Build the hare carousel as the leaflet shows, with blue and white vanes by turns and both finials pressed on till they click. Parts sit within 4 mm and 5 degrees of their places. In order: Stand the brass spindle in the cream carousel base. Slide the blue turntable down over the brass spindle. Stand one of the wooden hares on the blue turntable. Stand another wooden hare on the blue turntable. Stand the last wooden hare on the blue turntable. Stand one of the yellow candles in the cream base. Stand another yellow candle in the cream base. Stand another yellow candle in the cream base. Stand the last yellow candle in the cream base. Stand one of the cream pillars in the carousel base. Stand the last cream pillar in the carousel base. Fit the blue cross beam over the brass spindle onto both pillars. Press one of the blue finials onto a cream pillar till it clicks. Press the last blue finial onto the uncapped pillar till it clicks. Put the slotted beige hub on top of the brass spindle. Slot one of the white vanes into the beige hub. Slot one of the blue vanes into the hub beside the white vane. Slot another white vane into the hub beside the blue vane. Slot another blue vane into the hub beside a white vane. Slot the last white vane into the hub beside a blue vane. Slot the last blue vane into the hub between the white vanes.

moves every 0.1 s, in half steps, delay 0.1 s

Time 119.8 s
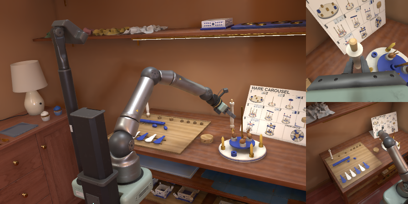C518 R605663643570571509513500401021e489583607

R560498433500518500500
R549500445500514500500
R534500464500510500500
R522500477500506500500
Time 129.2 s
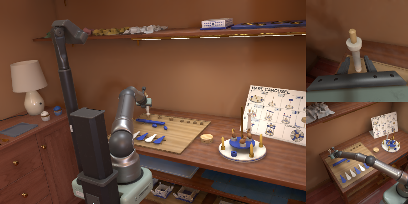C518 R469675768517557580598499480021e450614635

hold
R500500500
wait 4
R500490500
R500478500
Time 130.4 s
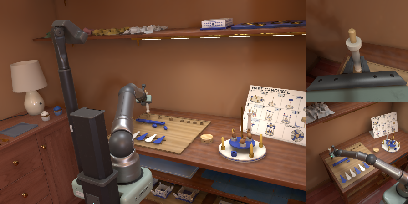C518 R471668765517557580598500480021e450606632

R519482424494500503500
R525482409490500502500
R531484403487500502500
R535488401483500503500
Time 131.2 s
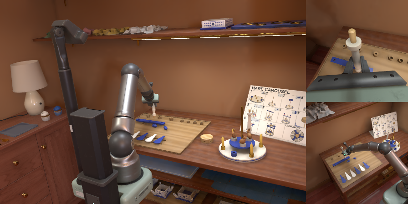C518 R485662724514574566598499480021e463573609

R554498405472500507500
R558500406472500507500
R558500406472500507500
R559498408473500505500
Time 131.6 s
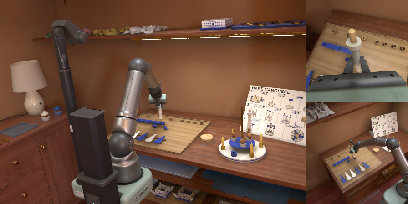C518 R497662703510586549598500480021e474566598

R559500408476500505500
R559500408479500505500
R559498408485500505500
R558496409489500503500
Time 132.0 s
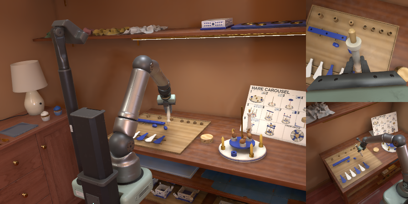C518 R510662683507593536598500480021e480562588

R558496412493500502500
R559496413
R559496413500498500500
R558496415506498500500
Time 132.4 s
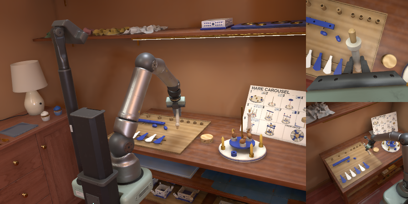C518 R523661663507594534598500481021e483557576

R560496416510500498500
R560494416514500497500
R558494417520500497500
R560494416523500496500
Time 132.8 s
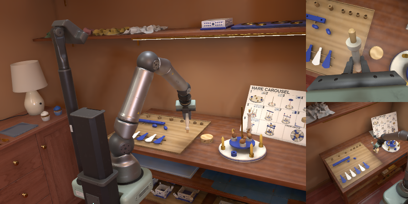C518 R536660645508590544598500481021e487554561

R558492417523500496500
R557492422524500495500e524506416
R557494422524500495500e531514408
R557494422525498496500e539524394
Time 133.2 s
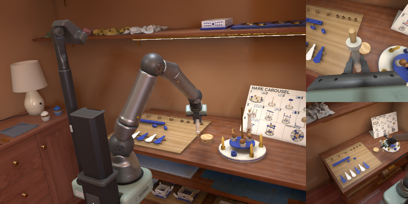C518 R548658628511580559598500481021e493555541

R560492419527498495500e539534383
R561492417527500495500e534544381
R565494419524500495500
R568500421521500495500
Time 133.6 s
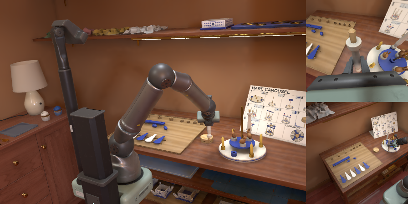C518 R562657610514567573598500482021e500564517

R571508430517500497500
R576514437514500497500
R572520452510500498500
R563522465506500500500
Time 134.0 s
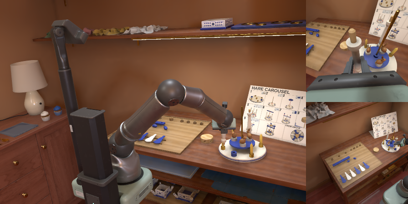C518 R578659596515558580598500482021e507576504

R545518482503500500500
R531514491
R518508495
R508504500
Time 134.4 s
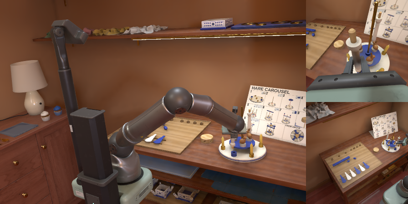C518 R585663593515557581598500482021e512582503

hold
R500500500
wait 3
R500508500
R501518499499500499500
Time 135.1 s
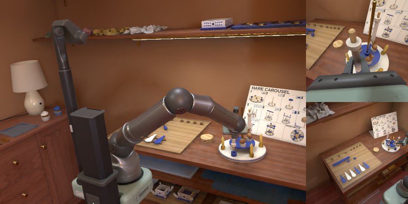C518 R585663593515557581598500482021e512582503

R503524500
R500522500
R500518500
R500516500
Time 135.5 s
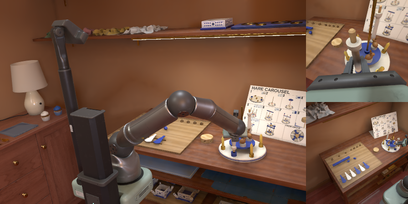C518 R586668593515558580598500482021e514585502

R500514500
R500512500
R500512500
R500512500
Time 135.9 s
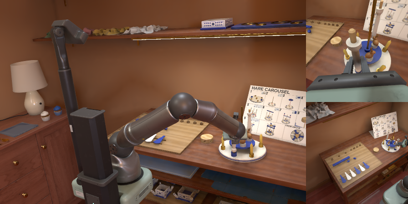C518 R586671593515558580598500482021e516587502

R500510500
hold
hold
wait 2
R500500500499500501518
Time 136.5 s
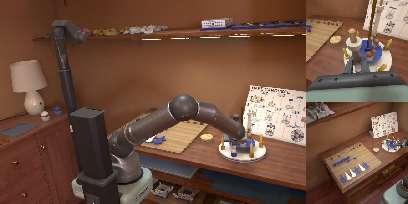C518 R586672593515558580598500482021e516588502

hold
hold
hold
R498498496
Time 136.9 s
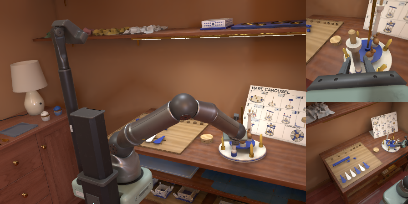C518 R586672593515558580598500482039e516587502

R498492487
R493480472
R490470455
R490468449499498499512
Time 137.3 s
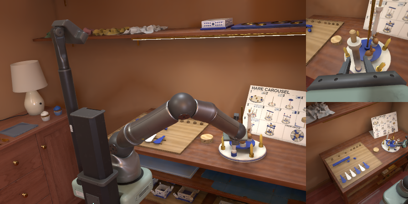C518 R585669589515558580598500482039e512584500

R493478455
R492490462499496499500
R486498465499492499500
R478504477496488499500
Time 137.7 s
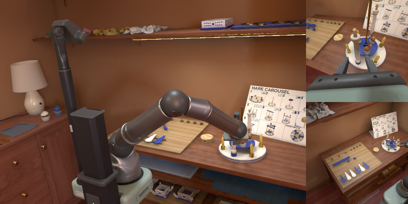C518 R583665579514559580599499484051e507581496

R465506497496484499500
R451508526494480497500e496484519
R442508556491478497500
R439510580491478497500
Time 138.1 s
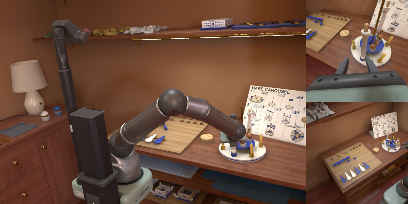C518 R574667581504562578600497497051e506578500

R442510588494482497500
R442512591494482497500
R442510594491482497500
R444510592493482496500
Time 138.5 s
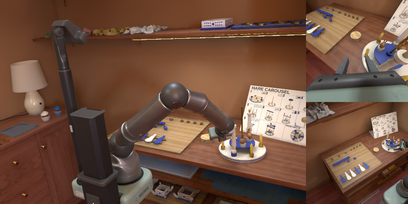C518 R561669600494566575599495512051e510576510

R442510591494482497500
R442510591494482497500
R444510592494482497500
R445510591494482497500
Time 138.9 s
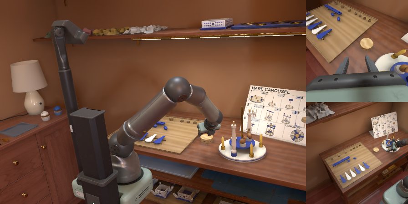C518 R548671621486570570596493526051e515575524

R445510591494482497500
R445510591493482496500
R443510590493482499500
R442508591493482499500
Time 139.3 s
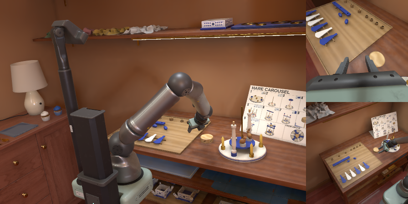C518 R536674641478574564591493540051e517575542

R444510592494482497500
R444510592493482496500
R445510591493482496500
R443508590494482497500
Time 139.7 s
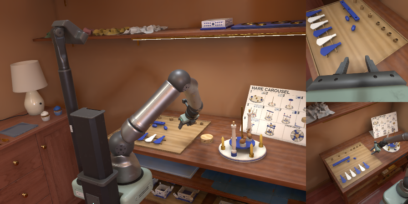C518 R523676661470577556585494553051e517577562

R445510588494484497500
R445510591496484496500
R444510592494482497500
R446510589494482497500
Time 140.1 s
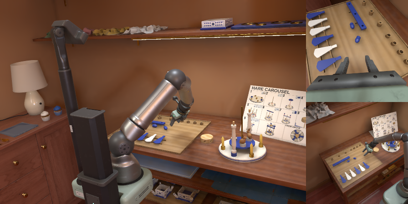C518 R511678681465580548577495564051e513582582

R446510589494482497500e463532592
R443510590494482497500e461538592
R442510591493482496500e462550588
R446510589494482495500e459558585
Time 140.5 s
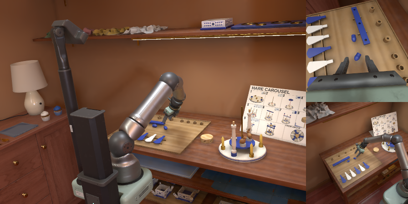C518 R498680701460583539567497575051e505592602

R446510589496482496500e452566586
R449508584496484499500
R457508572496488499500
R469506556497490497500
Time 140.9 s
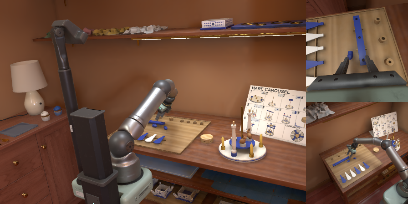C518 R487682720457585529556500583051e494607619

R479504537499494499500
R488502522499496499500
R495500511
R497500506
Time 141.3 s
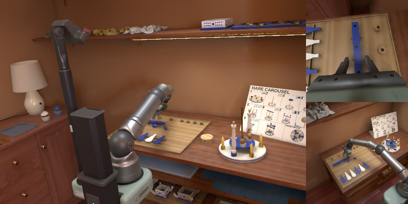C518 R483683727457587525552501585051e489616626

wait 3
R500500500
hold
hold
R496510502
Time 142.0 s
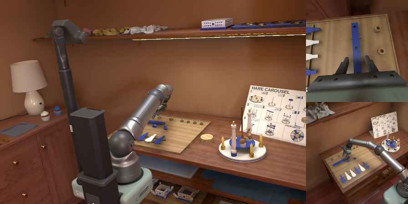C518 R483683728457587526552501585051e489616626

R490520505
R485532508
R480536509503502500500
R480536509
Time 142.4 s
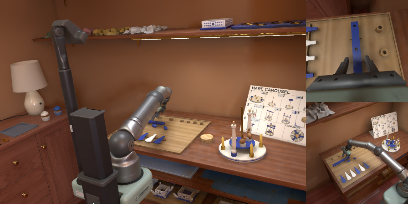C518 R479689729457586527553500585051e488619627

R486528509
R490520507
R494508503
R500502500
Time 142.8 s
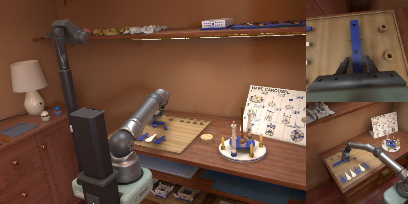C518 R477694730457586527553499585051e486621628

hold
R500500500500500500460
R500500500500500500460
R500500500500500500460
R500500500500500500471
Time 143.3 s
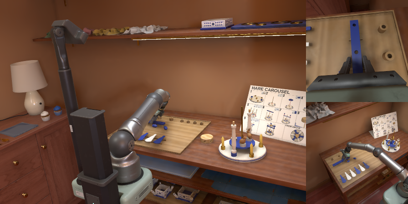C518 R477694730457586527553499585029e486622628

hold
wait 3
R501490499
R503482497
R510480495500504500500
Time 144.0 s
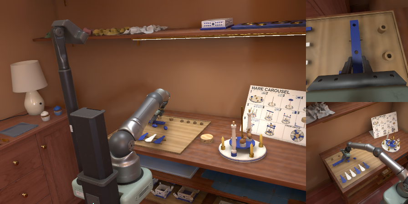C518 R477692730457586527553499585029e487620628

R518480490500508500500
R533474479500512500500
R547466467500516500500
R561460456499522501500
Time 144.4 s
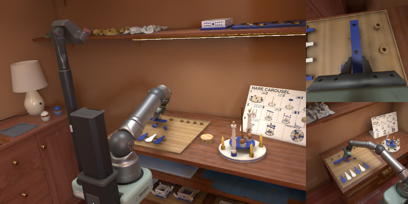C518 R484686726460586531560499580029e492610622

R568454445500526500500
R572454438500528500500
R571458433499528499500
R568462430497528500500
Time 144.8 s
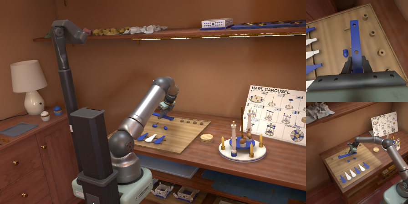C518 R500677713468586539576499565029e499593608

R567464429499528501500
R567464429500528500500
R567466429500528500500
R567466426500528500500
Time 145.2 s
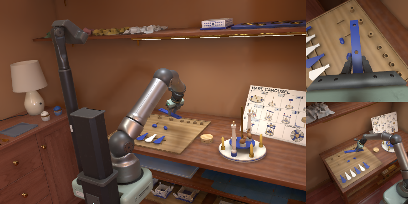C518 R514669697477586545588500547029e501579593

R568466427500528500500
R568464427499528501500
R567466426499528501500
R567466426500528500500
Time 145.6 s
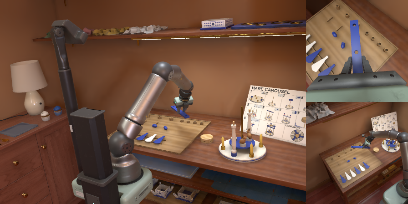C518 R530661680486586549596500527029e500569580

R567466426500528500500
R568466427499526499500
R570466426499528499500
R568466424500528500500
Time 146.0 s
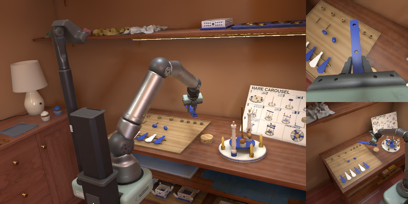C518 R545654664498586550600499505029e497563570

R567466426500528500500
R567466426499528501500
R567466426499528501500
R568466424500528500500
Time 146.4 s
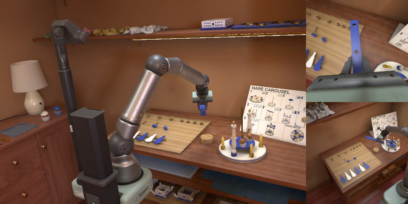C518 R560646647508587549599500484029e494559562

R568466424500528500500
R568466424500528500500
R568464424500528500500
R567464423500528500500
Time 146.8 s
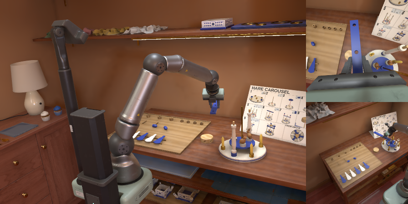C518 R575638630518587547593500463029e492557557

R568466424499528499500
R568468424499528499500
R563468427500528500500
R556472437500524500500
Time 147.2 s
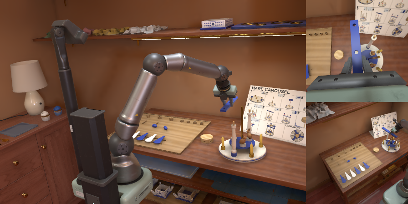C518 R589631614528587541583500444029e493556554

R546478448500518500500
R533484462499514499500
R519490477500508500500
R510494490501504499500
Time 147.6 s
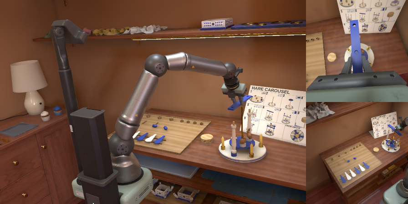C518 R597627605532587538577500436029e494557553

R505498494
hold
hold
hold
hold
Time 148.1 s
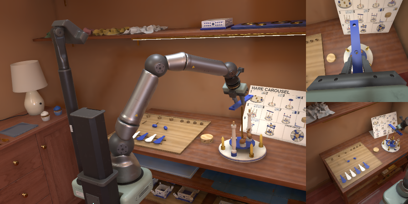C518 R597627604533586538576500435029e494557553

hold
R501510501
R501520501499502499500
R501524501
R500520500
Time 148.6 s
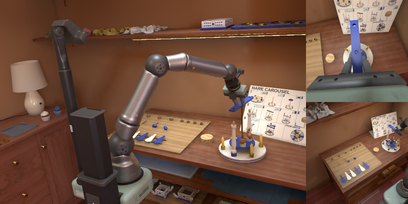C518 R598630605534586537575499434029e495558554

R500518500
R500518500
R500528500
R500538500
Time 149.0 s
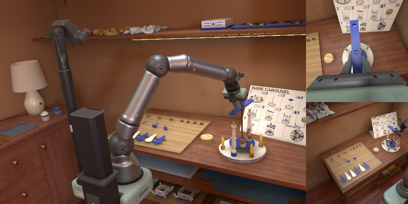C518 R598635605534586537575499434029e496558554

R500540500
R500534500
R500524500
R500516500
